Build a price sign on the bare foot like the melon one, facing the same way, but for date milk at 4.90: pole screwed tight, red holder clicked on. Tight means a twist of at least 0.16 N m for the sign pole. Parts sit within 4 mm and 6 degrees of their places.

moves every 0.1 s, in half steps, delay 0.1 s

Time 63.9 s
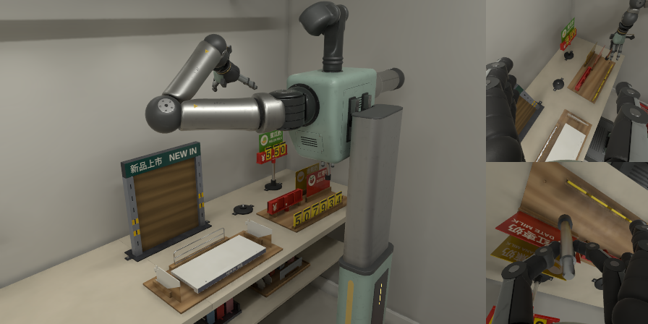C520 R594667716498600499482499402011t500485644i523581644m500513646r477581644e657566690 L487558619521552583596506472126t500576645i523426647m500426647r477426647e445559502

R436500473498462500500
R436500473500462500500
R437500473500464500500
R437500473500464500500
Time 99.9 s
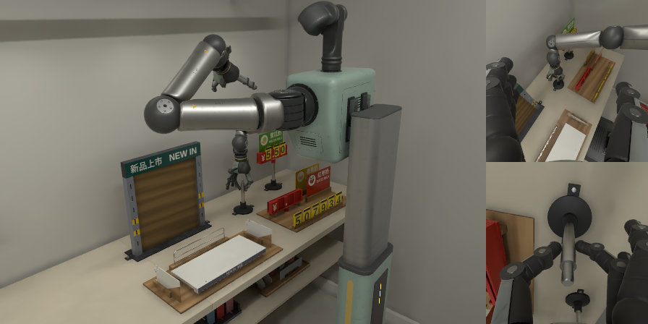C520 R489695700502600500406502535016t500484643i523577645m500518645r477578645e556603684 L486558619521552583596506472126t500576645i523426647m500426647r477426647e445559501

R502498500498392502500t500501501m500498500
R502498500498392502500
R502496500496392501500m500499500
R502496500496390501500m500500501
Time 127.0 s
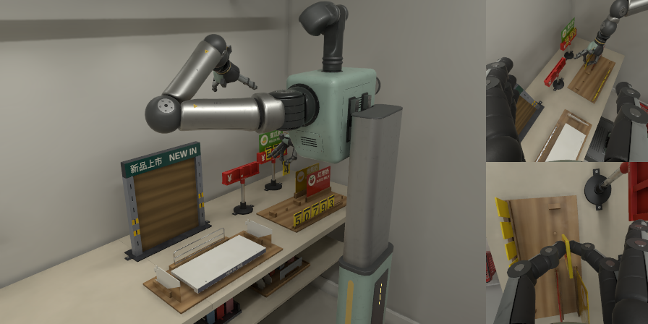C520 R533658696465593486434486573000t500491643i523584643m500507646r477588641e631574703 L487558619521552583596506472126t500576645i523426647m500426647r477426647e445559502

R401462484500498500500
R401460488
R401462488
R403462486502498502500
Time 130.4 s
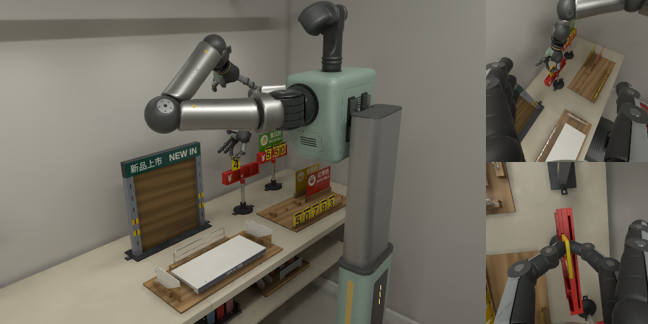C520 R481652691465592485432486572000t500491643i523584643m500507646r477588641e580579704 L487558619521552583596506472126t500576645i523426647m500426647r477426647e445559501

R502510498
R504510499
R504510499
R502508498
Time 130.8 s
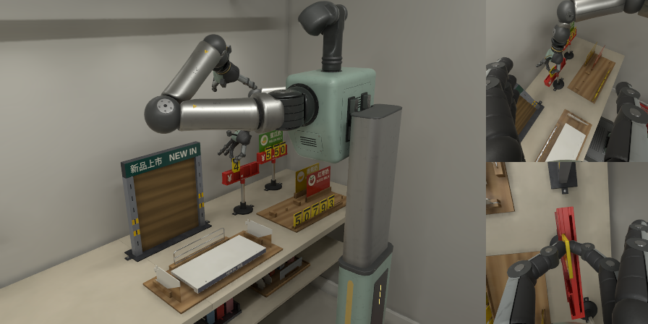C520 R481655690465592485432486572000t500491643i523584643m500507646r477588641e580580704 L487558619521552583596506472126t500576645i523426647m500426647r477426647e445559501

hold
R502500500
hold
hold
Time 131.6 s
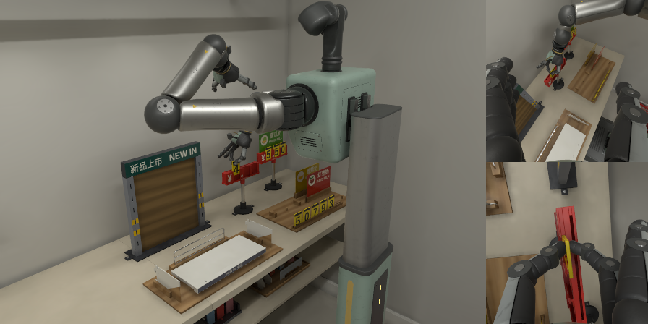C520 R481659691463591483433486572000t500491643i523584643m500507646r477588641e582583704 L487558619521552583596506472126t500576645i523426647m500426647r477426647e445559501

R501526496500500498500
R500524498t500518491i500504498m500470482
R500516498t500506497i500501499m500489495e492504497
R502510498t500499500i500499500m500500501e492498499
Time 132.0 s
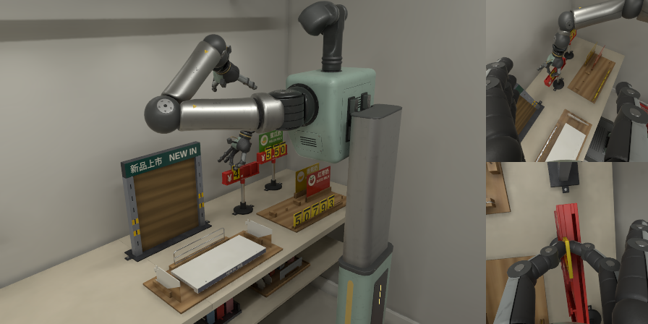C520 R480664690464592483432486572000t500491644i523585642m500508646r477588641e580585703 L486558619521552583596506472126t500576645i523426647m500426647r477426647e445559501

Ri500499501m500501500
Rt500499500i500497502
R504502501m500500499
Rt500497500i500503499m500503499r500503498
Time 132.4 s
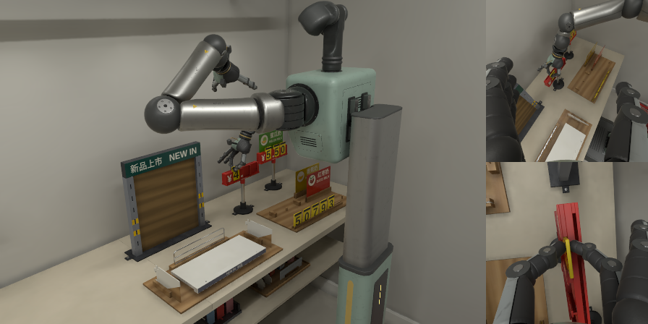C520 R480665690463592483432486572003t500489644i523583644m500510646r477588641e580584703 L487558619521552583596506472126t500576645i523426647m500426647r477426647e445559501

R504500501t500495500i500505497m500505500
R504488501t500494500m500506500
R502472500t500497500
R506450499i500507495r500505496
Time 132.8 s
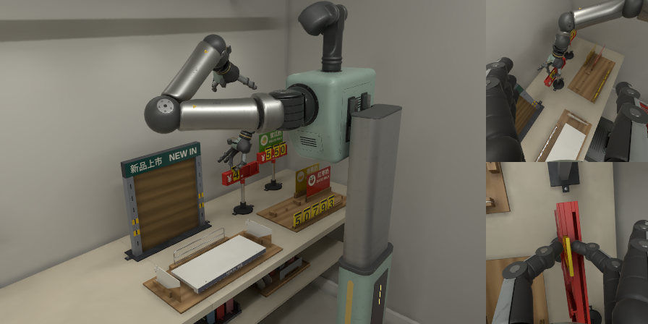C520 R481662690464592484432486572013t500484644i523587641m500515646r477590639e581583703 L487558619521552583596506472126t500576645i523426647m500426647r477426647e445559502

R517438497t500499501i500510493m500501501r500508494
R548454494i500508495r500508493
R583486491500502498500i500511491r500508493
R603512491i500508493r500506495
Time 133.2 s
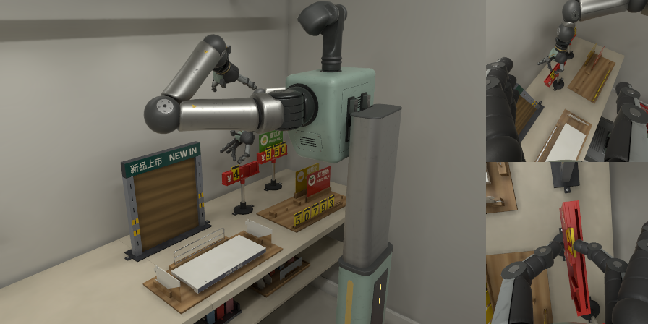C520 R490654690464592484433486573015t500483645i523595636m500516647r477598633e590580706 L486558619521552583596506472126t500576645i523426647m500426647r477426647e445559501

R607524491i500507494
R609530492500502498500e595502501
R607532489i500502498e594496497
R603530489e590492493
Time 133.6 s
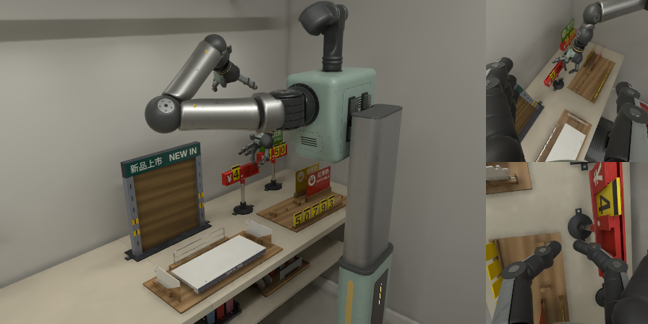C520 R513660688464592485434486574015t500483645i523602630m500516647r477602629e612580707 L487558619521552583596506472126t500576645i523426647m500426647r477426647e445559501

R607532489500500498500
R607530491
R607532491500502498500
R607532491
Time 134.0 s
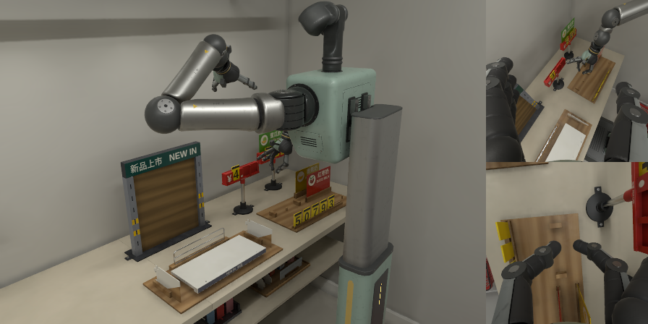C520 R536668686465593486434487574015t500483645i523602629m500516647r477602629e632578702 L487558619521552583596506472126t500576645i523426647m500426647r477426647e445559502

R605530491
R607530489502502498500
R607530489
R607530489
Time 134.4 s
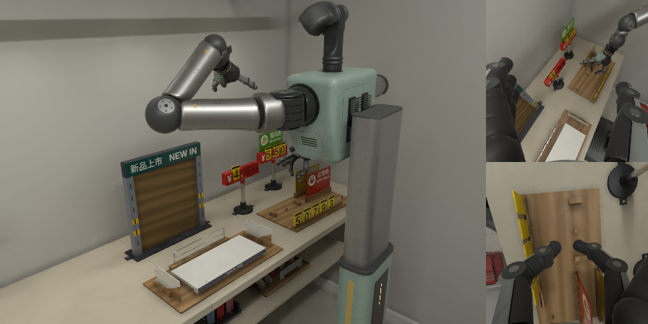C520 R558675684466593487435486575015t500483645i523602629m500516647r477602629e650572694 L487558619521552583596506472126t500576645i523426647m500426647r477426647e445559502

R605532491
R595540491500502498500
R584550494
R562558494502500498500
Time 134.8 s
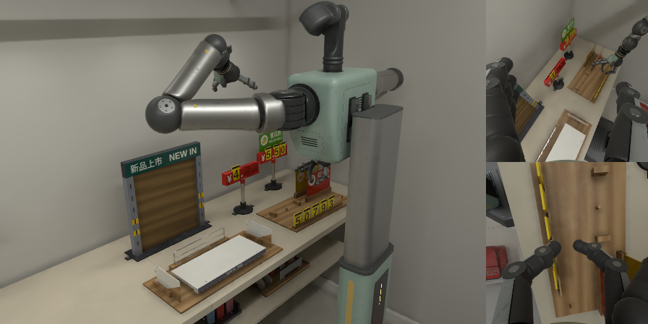C520 R579684682466593487436487576015t500483645i523602629m500516647r477602630e659565688 L487558619521552583596507472126t500576645i523426647m500426647r477426647e445559502

R541560495
R521556495
R511550498
R504538499
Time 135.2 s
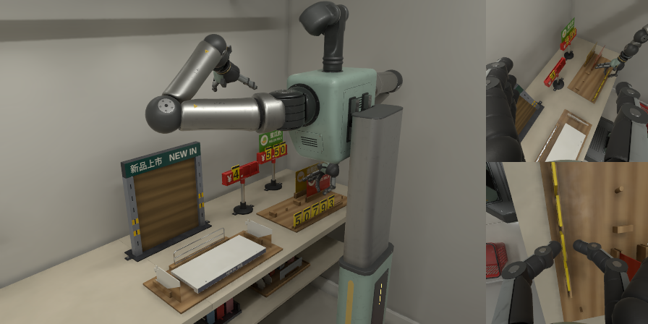C520 R584697682466593488436487576015t500483645i523602629m500516647r477602630e657570690 L487558619521552583596506472126t500576645i523426647m500426647r477426647e445559502

R503524496
R501512496
hold
hold
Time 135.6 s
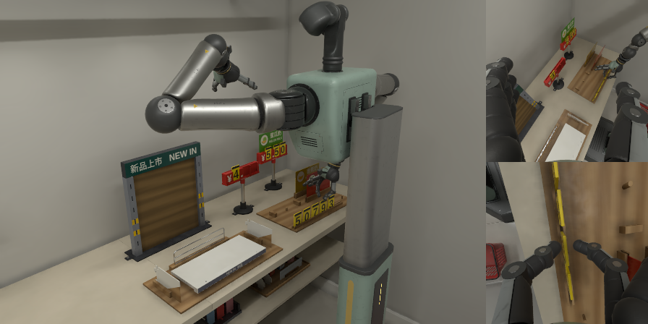C520 R584700682466593488436487576015t500483645i523602629m500516647r477602630e655572691 L487558619521552583596507472126t500576645i523426647m500426647r477426647e445559502

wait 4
R498498498
hold
hold
hold
R502510498
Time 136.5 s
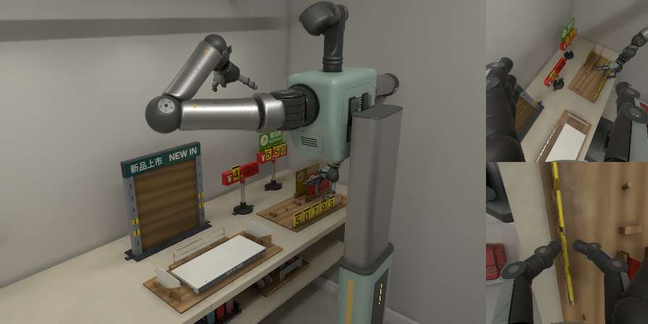C520 R584700682466593488436487576015t500483645i523602629m500516647r477602630e655572691 L487558619521552583596506472126t500576645i523426647m500426647r477426647e445559502

R503520496
R503526496
R500526498502500502500t500502500m500498500
R501520496t500505500m500495500
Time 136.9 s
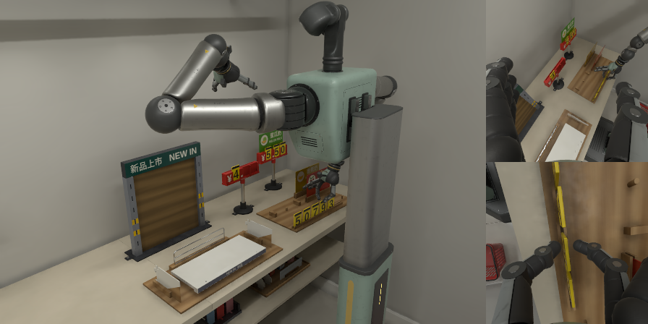C520 R584706682466593488436486576014t500483645i523602629m500515647r477602630e653575692 L487558619521552583596506472126t500576645i523426647m500426647r477426647e445559502

R501514496m500495500
R500506498t500505500m500495500
Rt500505500m500494500
Rt500505500m500495500
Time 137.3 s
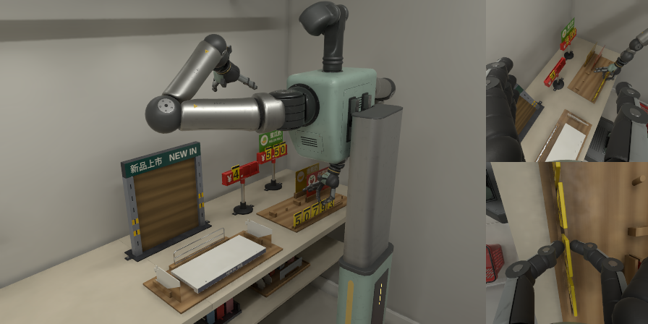C520 R584708682465593488436486576004t500489645i523602629m500510647r477602630e652577692 L487558619521552583596506472126t500576645i523426647m500426647r477426647e445559502

Rt500503500m500497500
Rt500509495i500498502m500484492r500499501
Rt500519489i500496504m500470481r500496503
R500498498t500526483i500494505m500461471r500493506
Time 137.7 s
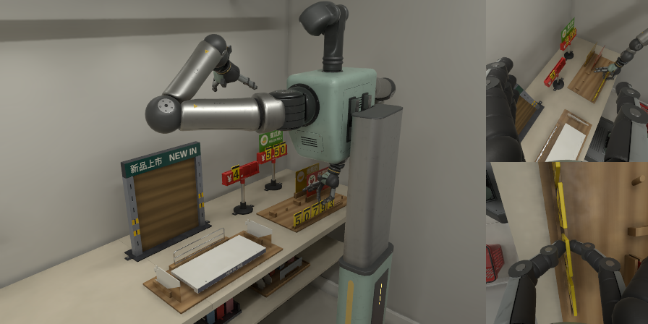C520 R584708682465593488436486576000t500491644i523601630m500508646r477601631e652577692 L487558619521552583596506472126t500576645i523426647m500426647r477426647e445559502

R500484498t500525485i500494505m500463473
R500468498i500494505m500462473r500494505
R498448498i500494505r500494505
R494432499i500493505r500494504
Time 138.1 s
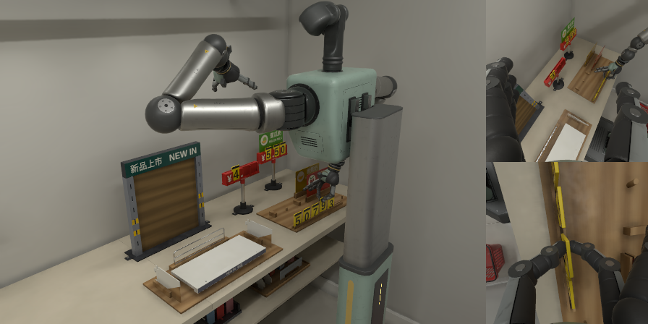C520 R584701682465593488436486576000t500492644i523595636m500507646r477594637e655573691 L487558619521552583596506472126t500576645i523426647m500426647r477426647e445559502

R479418503
R461410506r500496502
R440416510498498500500i500496502r500495503
R422426516i500495503r500494503
